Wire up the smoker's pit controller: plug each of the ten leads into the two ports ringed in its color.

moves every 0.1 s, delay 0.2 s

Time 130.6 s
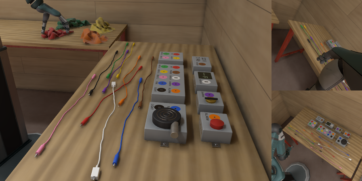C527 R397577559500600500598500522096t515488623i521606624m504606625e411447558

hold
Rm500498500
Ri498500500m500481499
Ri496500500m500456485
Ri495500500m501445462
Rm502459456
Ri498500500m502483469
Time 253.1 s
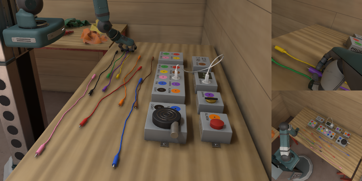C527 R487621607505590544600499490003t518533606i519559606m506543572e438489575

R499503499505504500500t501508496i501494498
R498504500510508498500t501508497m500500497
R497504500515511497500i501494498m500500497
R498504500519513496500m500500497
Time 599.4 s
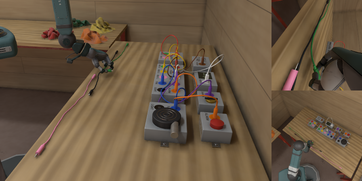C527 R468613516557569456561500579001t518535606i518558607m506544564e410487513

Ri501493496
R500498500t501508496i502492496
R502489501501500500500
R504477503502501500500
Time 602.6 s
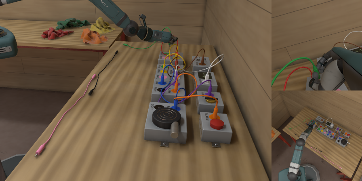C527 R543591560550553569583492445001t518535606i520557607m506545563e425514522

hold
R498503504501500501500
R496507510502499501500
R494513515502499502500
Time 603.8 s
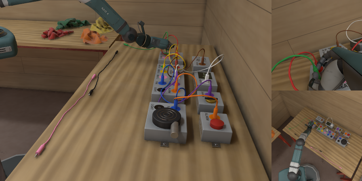C527 R540601567547552571584496447001t518535606i520557607m506545563e426520525

R500504500
hold
hold
R500503500t502512494i501489494
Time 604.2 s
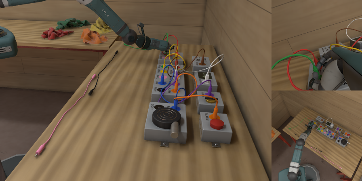C527 R540603567547552571584496447001t519535606i520557607m506545563e426522525

R500505500t502514493i501488493
R500506500
R499506500i502487492
R499506500
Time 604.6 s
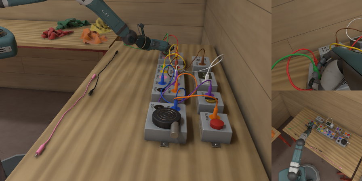C527 R540604567547552571584496447000t519536606i519558608m506545563e426523525

R499506500
R500506501
hold
R499505500
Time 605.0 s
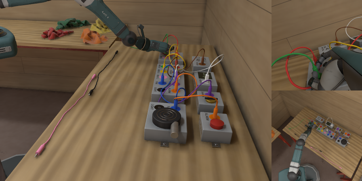C527 R540605567547552571584496447000t521536606i522557607m506545563e426524525

R498506500
R499506500
R500506500
hold
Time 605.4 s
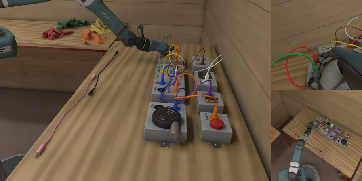C527 R540605567547551571585496447000t521536606i522557607m506545563e426524525

R500506500500500501500
hold
hold
hold
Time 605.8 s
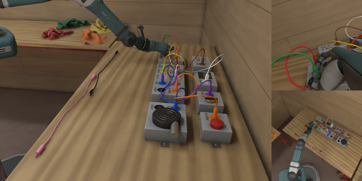C527 R540605567547552571584496447000t521536606i522557607m506545563e426524525

hold
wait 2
R500502500
R500500500t500510495i499489494
Rt500504498i499496498
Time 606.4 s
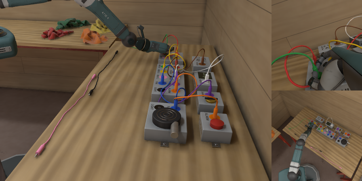C527 R540606567547552571584497447000t521536606i522557607m506545563e427524525

R500500500t500499500i500501500
Rt501497500i501503500
Rt500495500i501505500
Rt498493501i499506500m500499505
Rt497495500i497505500m500499506
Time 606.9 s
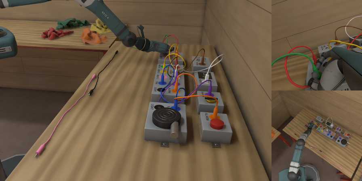C527 R540606567547552571584497447002t521535606i522559608m506545563e426524525

Rt498498500i497502500m500500506
R501499500i497500500m500500506
R501497500t499500500i498500500m500500505
R500495500m500499504
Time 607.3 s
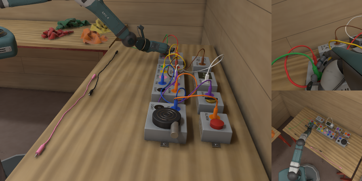C527 R540606567547552571584497447011t519529606i520565608m506544568e426524525

hold
hold
R500500500
hold
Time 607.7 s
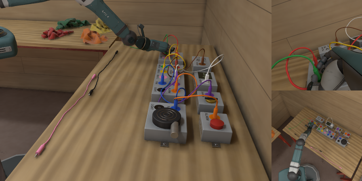C527 R540604567547552571584497447010t518529606i518565608m506543574e426523525

hold
R500498499501500500500
R501495499502501500500
R501492499503501500500
R501490499504502500500
R501491499504502500500
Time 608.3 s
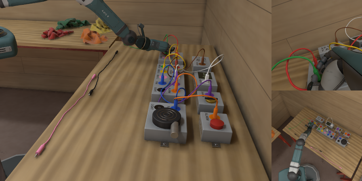C527 R540603567548551572584497446010t518529606i518565608m506543574e426522525

R501494499
R501497500501500499500
hold
hold
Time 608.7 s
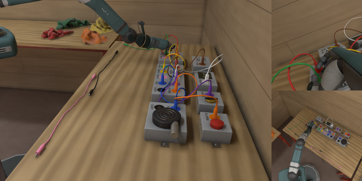C527 R541600566549548573583500444010t518529606i518565608m506543574e426520525

Rt500505500i501495500
hold
Ri500495500
Rt500502500i500495500
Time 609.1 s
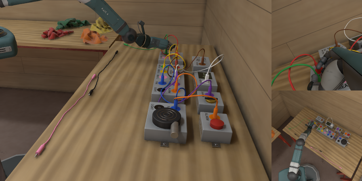C527 R541600566549547573583499444007t518531606i518563608m506543574e426520525

Ri500495500
Rt500502500i501495500
Rt500503500i501495500
Rt500498500i501495500
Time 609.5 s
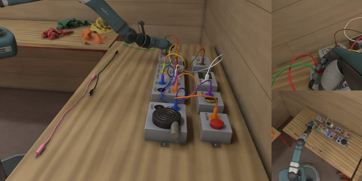C527 R541600566549547573583499444001t518534607i518557608m506543574e426520525

Rt500501498i500498498
Rt501508495i501493495m500500498
Rt501514493i502489492m500500497
Rt502515493i503488493m500500497
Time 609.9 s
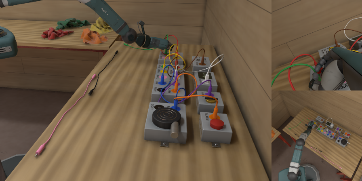C527 R541600566549547573583500444000t518535606i519553607m506543574e426520525

Ri503488492m500500497
R500503500t501510495i502491495m500500497
R500505500t500506497i501494497m500500497
R499506501500500501500t500507497m500500497
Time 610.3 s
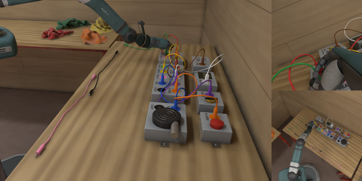C527 R541600567550547573583499444000t518537606i519552607m507543570e426520525

R498507500t501508496i502492495m500500497
R499508500t501510495i502491494m500500497
R500508499t501511494i502489493m500500497
R500508500t501513493i503488492m500501498
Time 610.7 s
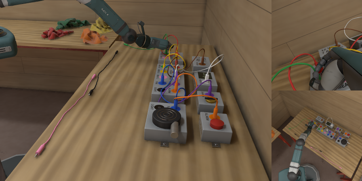C527 R541600567550547573583500444000t518537606i519552608m507543566e426521525

R499509501t501514493i502487492
R499510501i502487492m500501499
R498511500m500501499
hold
hold
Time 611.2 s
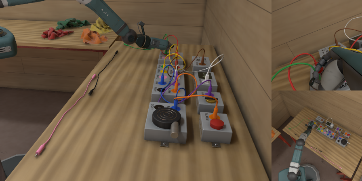C527 R541600567550546573583499444000t519537606i520552607m507544563e426522525

hold
hold
hold
hold
hold
R499512500
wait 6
R498512501
hold
hold
